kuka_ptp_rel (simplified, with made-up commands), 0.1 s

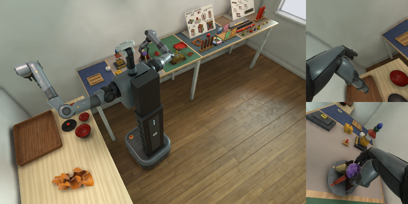R joints 26 65 -5 79 98 -90 -63, 559 -452 102, 1 -1 -100, 39 92 0, 46, tips 16 14 123, 26 77 125, 6 76 125, -14 43 56. L joints -13 93 55 93 95 -95 3, 431 568 417, 0 0 -100, -100 0 0, 96, tips 17 13 122, 29 -106 123, 6 -107 125, -18 -107 121. Torso joints 596. Base. Camera -844 461 1300, 52 -36 -78, -62 -78 -5

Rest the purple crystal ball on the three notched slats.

R: PTP_REL {A1 -0.05, A2 0.02, A3 0.04, A4 0.06, A5 0.02, A6 0.01, A7 0.01}
R: GRIP(46.3)
R: SET_thumb({thumb_x -0.3, thumb_y -4.8, thumb_z 0.5})
R: SET_index({index_x 0.0, index_y 2.7, index_z 0.5})
R: SET_middle({middle_x 0.0, middle_y 2.6, middle_z 0.5})
L: PTP_REL {A1 0.00, A2 -0.04, A3 0.05, A4 0.03, A5 -0.02, A6 -0.04, A7 0.00}
